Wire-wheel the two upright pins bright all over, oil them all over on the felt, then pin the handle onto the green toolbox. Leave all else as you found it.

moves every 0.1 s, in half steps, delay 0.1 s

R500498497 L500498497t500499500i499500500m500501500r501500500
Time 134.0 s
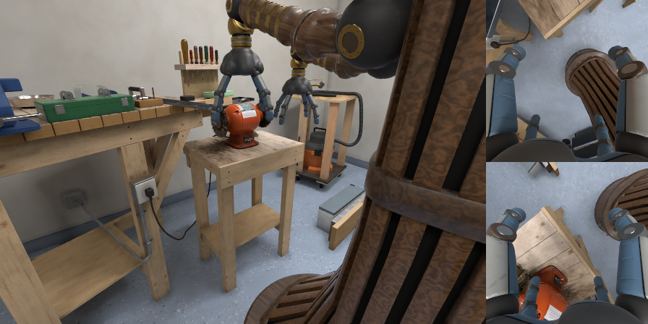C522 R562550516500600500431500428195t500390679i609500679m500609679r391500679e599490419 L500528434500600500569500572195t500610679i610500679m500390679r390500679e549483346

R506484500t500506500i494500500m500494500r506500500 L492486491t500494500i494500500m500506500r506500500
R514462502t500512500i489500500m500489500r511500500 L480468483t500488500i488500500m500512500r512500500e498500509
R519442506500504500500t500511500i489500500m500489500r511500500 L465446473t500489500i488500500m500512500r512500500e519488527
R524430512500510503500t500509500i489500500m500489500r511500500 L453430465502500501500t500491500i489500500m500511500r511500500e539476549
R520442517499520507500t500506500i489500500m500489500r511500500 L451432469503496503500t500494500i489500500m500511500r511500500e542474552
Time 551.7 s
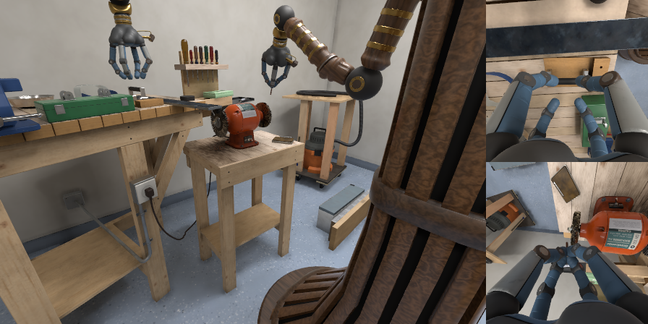C522 R538514541494589544402486514000t500491678i510500679m500509678r492499678e601508445 L387501505500600500600500505053t500536679i537500679m500463679r464500679e438426413

Rt503530477
Rt503530477
Rt503530477
Rt503530477
Rt503530477
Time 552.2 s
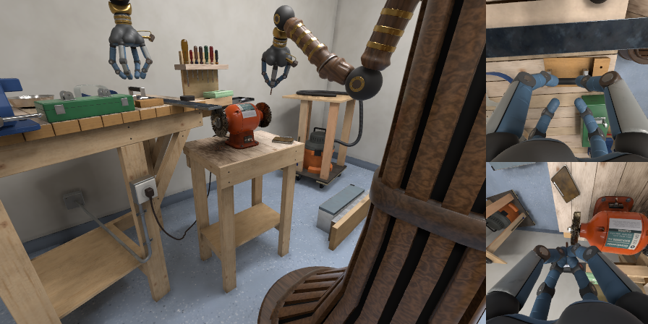C522 R538514541494589544402486514000t500491678i510500679m500509678r492499678e601508445 L387501505500600500600500505053t500536679i537500679m500463679r464500679e438426413

Rt503530477m507464470
Rt503530477
Rt503530477
Rt503531477
Rt503531477
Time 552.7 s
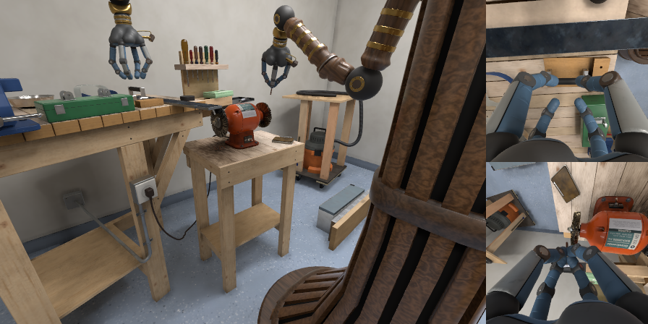C522 R538514541494589544402486514000t500491678i510500679m500509678r492499678e601508445 L387501505500600500600500505053t500536679i537500679m500463679r464500679e438426413

Rt503530477i452497454
R501500498499506504500t503530477
R502504501498524512500t503530477r534498473
R502506504497544521500t503530477
R502510504496564533500t503530477
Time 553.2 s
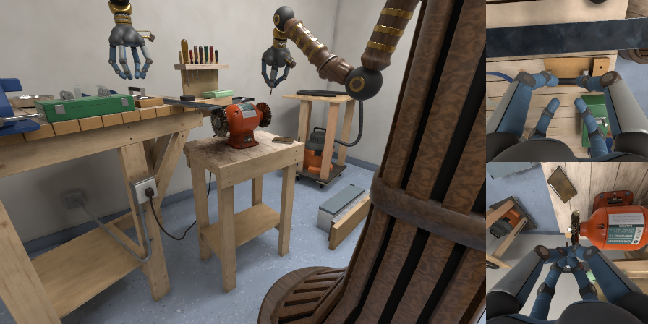C522 R538514542494589544406480527000t500491678i510500679m500509678r492499678e601508445 L387501505500600500600500505053t500536679i537500679m500463679r464500679e438426413

R502514504493578539500t503530477
R500514506493582542500t503530477
R500514506493582542500t503530477
R499514504493582542500t503530477
R500514506495584540500t503530477
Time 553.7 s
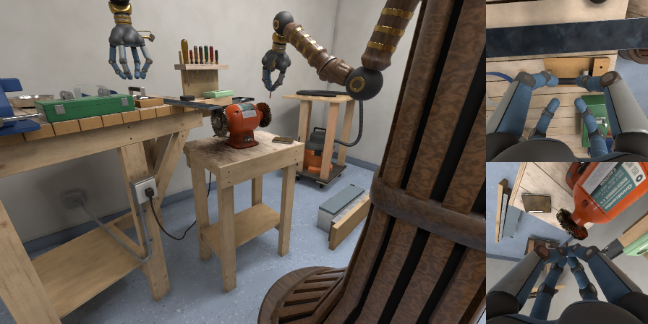C522 R537519544493590544462457582000t500491678i510500679m500509678r492499678e601508444 L387501505500600500600500505053t500536679i537500679m500463679r464500679e438426413

R500514506495584540500t503530477
R500514506495582543500t503530477
R500512506495582543500t503530477
R500512506493582542500t503530477
R500514506493582542500t503530477
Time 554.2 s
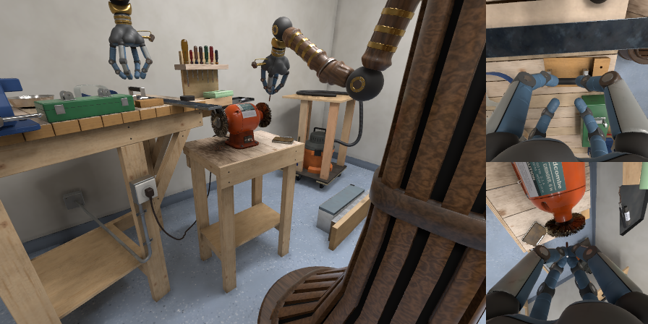C522 R537523546493589544549464580000t500491678i510500679m500509678r492499678e601509443 L387501505500600500600500505053t500536679i537500679m500463679r464500679e438427413

R500514506495582540500t503530477
R499514504495582540500t503530477
R500514506493584542500t504530477
R500514506493584542500t504530477
R499512504496582541500t504530477
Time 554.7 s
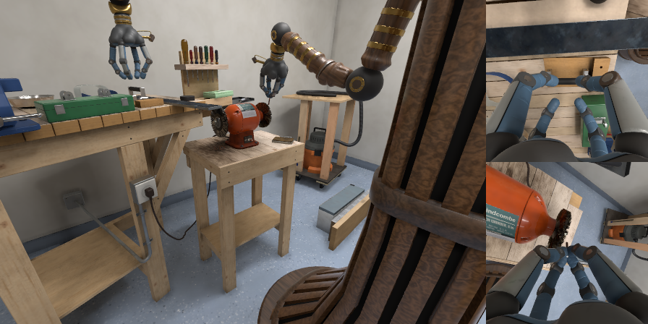C522 R537527548493590544599499517000t500491678i510500679m500509678r492499678e600509442 L387501505500600500600500505053t500536679i537500679m500463679r464500679e438427413

R500512506496578539500t504530477r533498474
R500510503494568535500t504530477
R497506500496548526500t504530477
R494502495t504530477m507464471
R495498493500504503500t504530477
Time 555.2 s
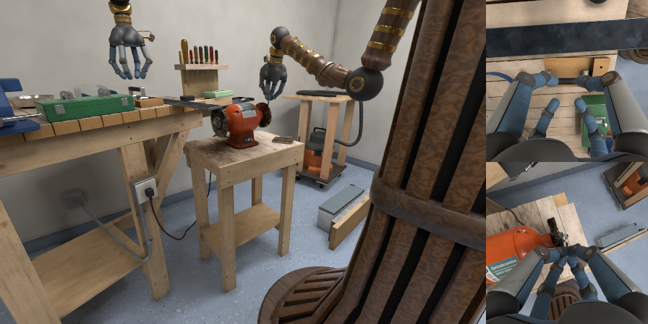C522 R535530549493589544587527458000t500491678i510500679m500509678r492499678e600509442 L387501505500600500600500505053t500536679i537500679m500463679r464500679e438427413

R497496495t504530477
R498498496502480488500t504530477i452497453
R498498496505446473500t504531476
R500498497506422463500t504531476
R501498498507416458500t504531476
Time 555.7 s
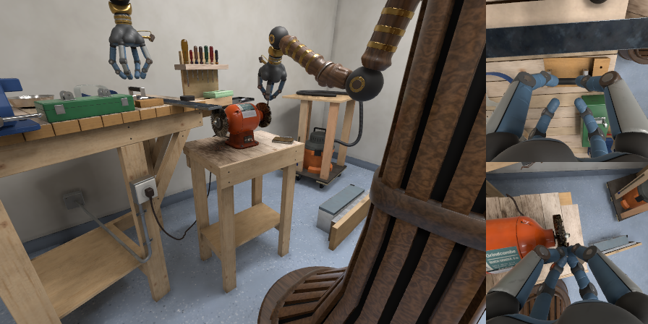C522 R534530548493589544598515484000t500491678i510500679m500509678r492499678e600509441 L387501505500600500600500505053t500536679i537500679m500463679r464500679e438426413

R501498498507416458500t504530477
R501498498505416460500t504530477
R503498500505416460500t504531476
R501498498507414458500t504531476
R501500498507414458500t504531476
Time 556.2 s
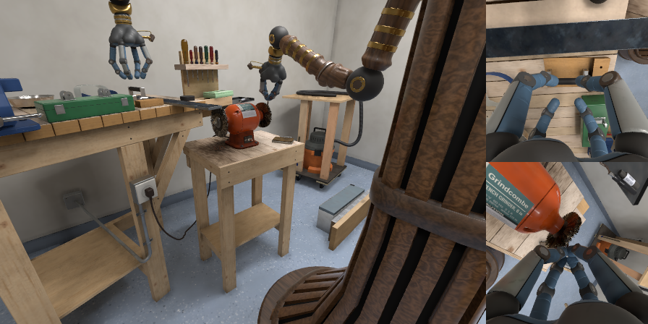C522 R535530548493589544570472566000t500491678i510500679m500509678r492499678e600509442 L387501505500600500600500505053t500536679i537500679m500463679r464500679e438426413

R501498498507416458500t504530477
R503498500505416460500t504530477
R501498498505416460500t504530477
R500498500507416458500t504530477
R501498498507416458500t504530477r533498475
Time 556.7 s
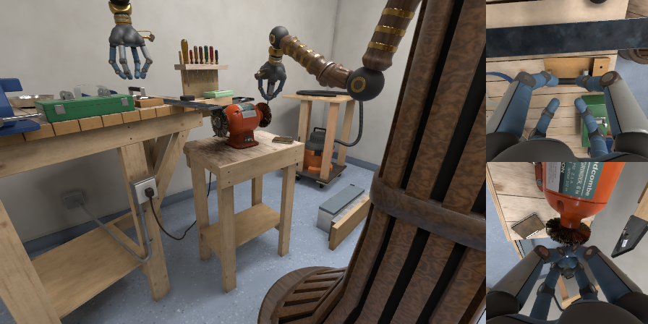C522 R535530548493589544495455589000t500491678i510500679m500509678r492499678e601509443 L387501505500600500600500505053t500536679i537500679m500463679r464500679e438426413

R501498498507416458500t504530477i451497453
R501500498507416458500t504530477
R501500498505416460500t504530477
R500498500505416460500t504530477
R500498500507416458500t504530477
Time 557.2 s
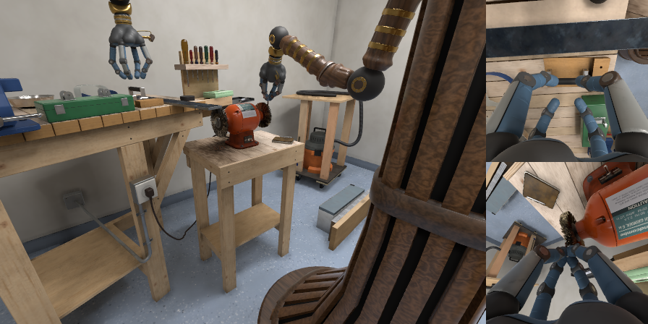C522 R535530548493590544418470549000t500491678i510499679m500509678r492499678e602509443 L387501505500600500600500505053t500536679i537500679m500463679r464500679e438426413

R501498498507416458500t504530477
R501498498507416458500t504530477
R501498498507416458500t504530477
R500498497507416458500t504530477
R501498498505416460500t504530477
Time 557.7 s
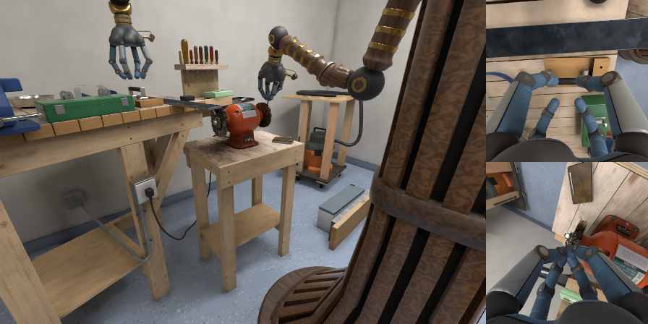C522 R535530548494589544405508471000t500491678i510499679m500509678r492499678e602509444 L387501505500600500600500505053t500536679i537500679m500463679r464500679e438426413

R501498498505416460500t504530477
R501498498508416460500t504530477
R500500497508414460500t504530477
R501500498507416458500t504530477
R501498498507416458500t504530477
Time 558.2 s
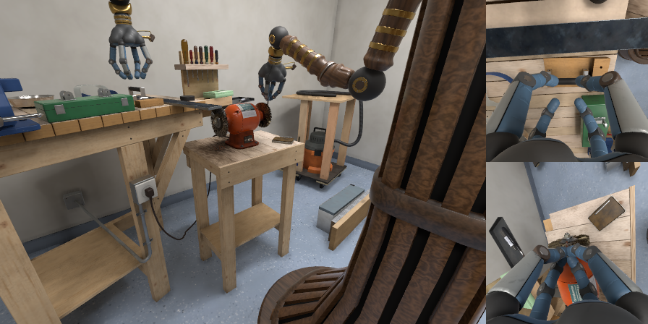C522 R534530548493589545465540415000t500491678i510499679m500509678r492499678e603509445 L387501505500600500600500505053t500536679i537500679m500463679r464500679e438426413

R500498497507416458500t504530477
R501498498505436470500t505530477
R501498498502470486500t505530477
Rt505530477
Rt505530477i451498453
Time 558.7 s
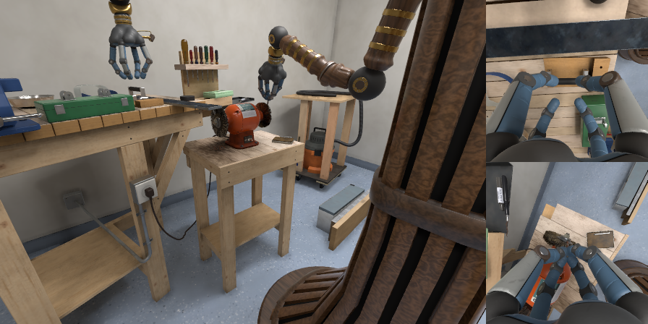C522 R534530548494589544525544414000t500491678i510499679m500509678r492499678e604509445 L387501505500600500600500505053t500536679i537500679m500463679r464500679e438426413

Rt505531477r532498475
Rt500530477i457506462m506460465r537501467
Rm501459464r539500464
Rt500528478m498459465r536498466
Rm486460465r528493473
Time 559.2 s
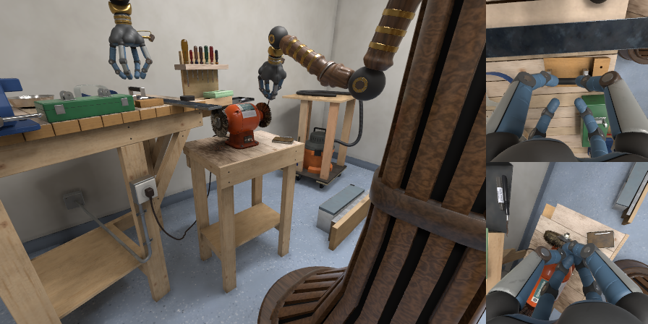C522 R534530548494589544525545414000t500494677i508491677m519503673r506509669e603509445 L387501505500600500600500505053t500536679i537500679m500463679r464500679e438426413

Ri459509465m480467472r523490478
hold
hold
Rt500530477i456511464m480465471r526492477
Rt500521483i456515463m478468473
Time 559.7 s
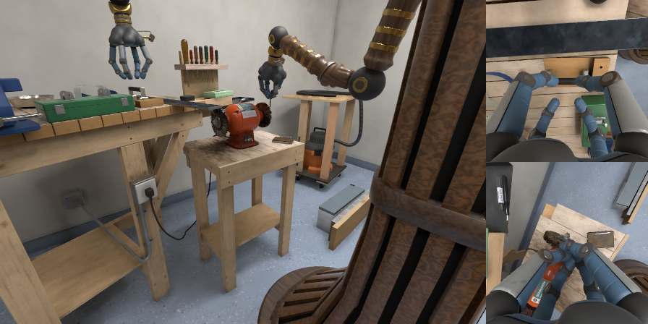C522 R534530548494589544524545414000t500502672i508485677m522499670r508513667e604509445 L387501505500600500600500505053t500536679i537500679m500463679r464500679e438427413

Rt500520485
Ri457516464r525486478
Ri458517465m478470475
Rt500515488i464517472m478474480r521485483
Rt500511492i470517479m478480487r515484489
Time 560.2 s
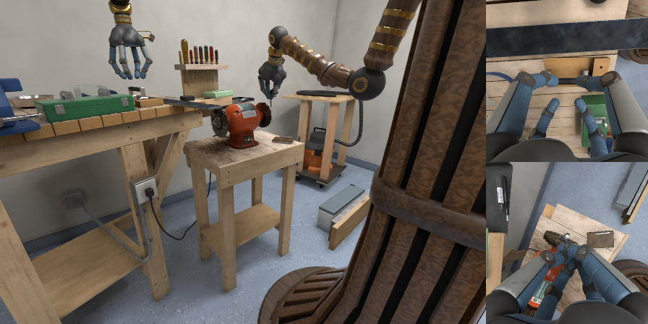C522 R534530548494589544524545414000t500505673i503482675m522496670r509516668e604509445 L387501505500600500600500505053t500536679i537500679m500463679r464500679e438427413

Rt500508494i475518483m478484491r511484493
Rt500505496i479518487m478488494r507484496
Rt500499500i487518494m478496500r499484502
Rt500494503i495518499m478503504r492484507
Rt500494504i496518500m478505506r490485508
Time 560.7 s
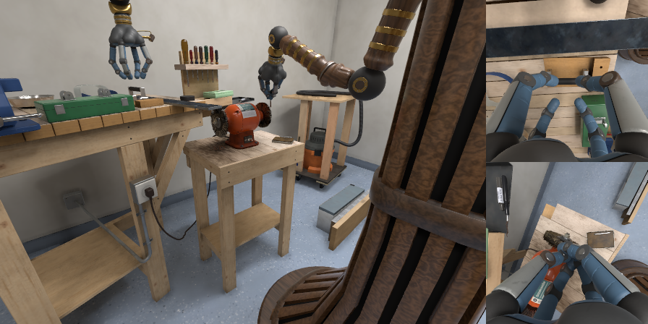C522 R534530548494589544524545414000t500503674i505482677m521497671r508515669e604509445 L387501505500600500600500505053t500536679i537500679m500463679r464500679e438426413

Rt500492505i499518501m479508507r488485509
Ri499518500r488486508
Rt500494503
Ri495516498
Rt500530477i441514458m482456462r544491467
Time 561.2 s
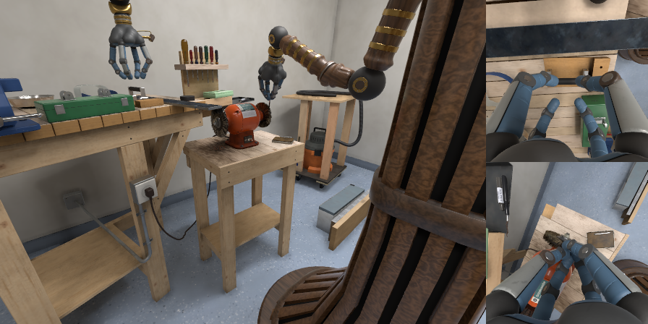C522 R534530548494589544524545414000t500496678i515490682m514508679r493506679e604509445 L387501505500600500600500505053t500536679i537500679m500463679r464500679e438426413

Rm487452458r550494462
Rt500496502i490509498m491500500r504496499
Ri494509495m490501501r500492498
Ri494510495
Rt500499500i488510492m490494497r508493494
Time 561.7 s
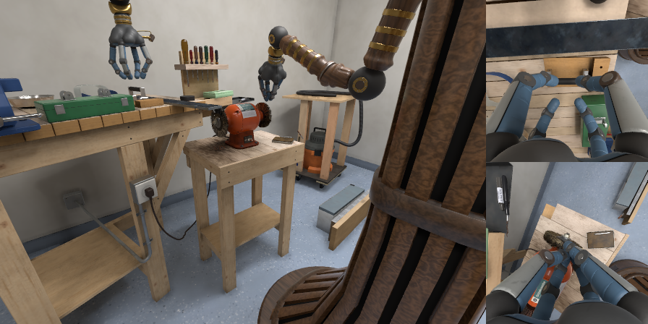C522 R534530548494589544524545414000t500498677i514490684m510508680r490507682e604509445 L387501505500600500600500505053t500536679i537500679m500463679r464500679e438426413

Rt500501499i485509491m490491495r511493493
Ri485508492m490492496
Rt500507496i475508485m490482489r521493487
Rt500508495i473508484m490480488r523494486
Rt500506496i475508486m490483490r520494488
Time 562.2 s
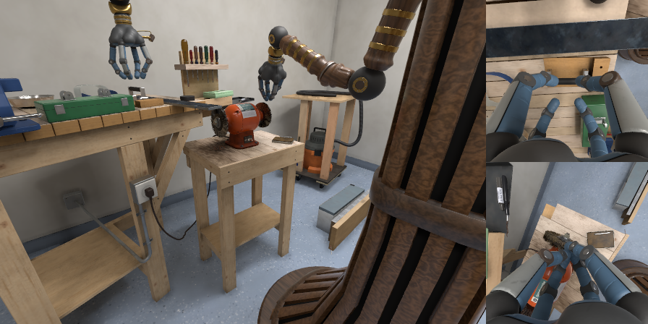C522 R534530548494589544524545414000t500499676i514492682m510508679r490507681e604509445 L387501505500600500600500505053t500536679i537500679m500463679r464500679e438426413

Rt500501499i482507490m490490494r513494493
Rt500497501i487507494m491495497r507494496
Rt500496501i489507494m491497498r505494497
Rt500496501i488507494
Ri487507494r507495496
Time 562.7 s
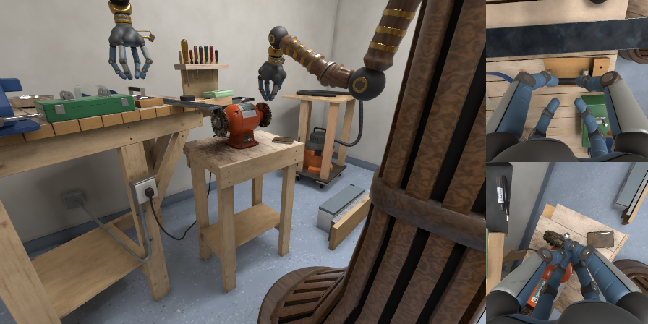C522 R534530548494589544524545414000t500497675i514492682m510508679r489507681e604509445 L387501505500600500600500505053t500536679i537500679m500463679r464500679e438426413

Ri487508494
hold
Rt500497501m492497498
Rr506496496
Rt500496501
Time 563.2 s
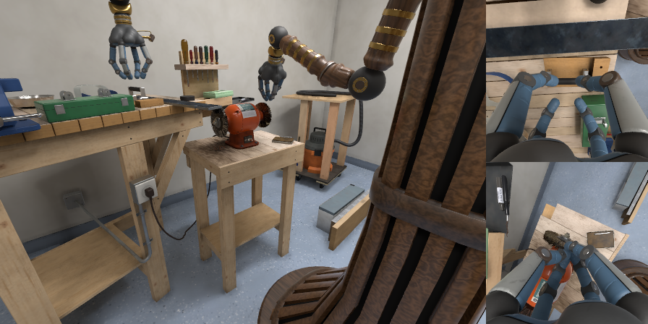C522 R534530548494589544524545414000t500497675i514492683m510508678r490507680e604509445 L387501505500600500600500505053t500536679i537500679m500463679r464500679e438426413

Rr506497497
Rm492498499
hold
Rt500496502r505497497
Rm493498499
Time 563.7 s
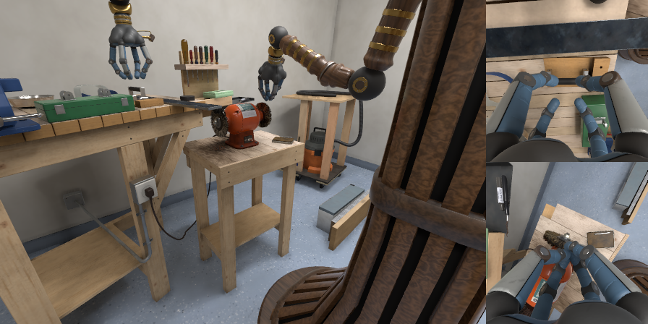C522 R534530548494589544524545414000t500496674i514492683m509509678r490507680e604509445 L387501505500600500600500505053t500536679i537500679m500463679r464500679e438426413

hold
R505490497r505498498
R511480493t500496502m494498499
R516468493
R521460491i487504494m498498499r505500498
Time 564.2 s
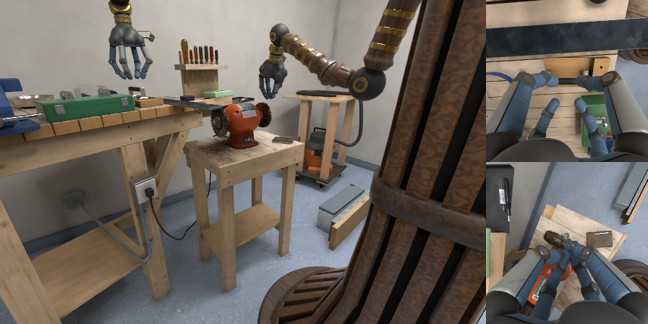C522 R536527547494589544524545414000t500496674i514492683m508509678r489506680e604509445 L387501505500600500600500505053t500536679i537500679m500463679r464500679e438426413

R519462493t500492503i491504495m498503500r500500499
R515474495t500484504i500504496m498511501r492500500
R508486496t500478504i507505497m498518502r485500500
Rt500479504i507505497m495515501r486497500
R501498498t500490502i507506499m495509501r491496500
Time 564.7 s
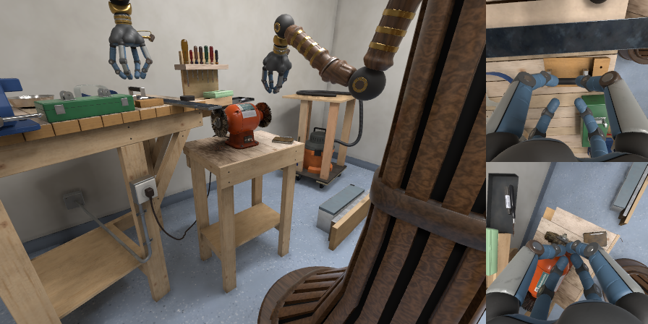C522 R539520546493589544524545414022t500479677i516495679m506520679r481507680e604509446 L387501505500600500600500505053t500536679i537500679m500463679r464500679e438426413

Rt500498501i504504500m496502500r497496500
Rt500502501m498499500
Rr501498500
Rt500502500m499498500
Rt500502500
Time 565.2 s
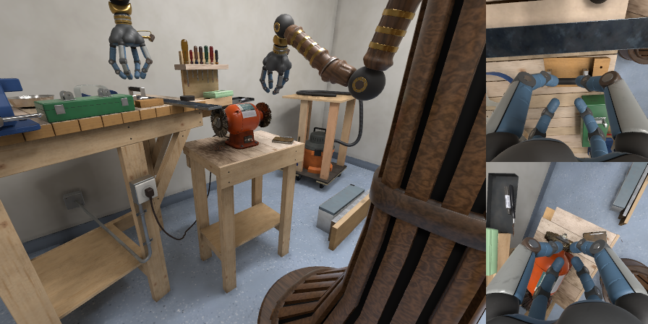C522 R539520546494589544524545414030t500475679i521499679m501525679r476502680e604509446 L387501505500600500600500505053t500536679i537500679m500463679r464500679e438426413

Rr501499500
hold
Rt500501500m500499499
Rr501500499
Rt500501500m499498499r501499499
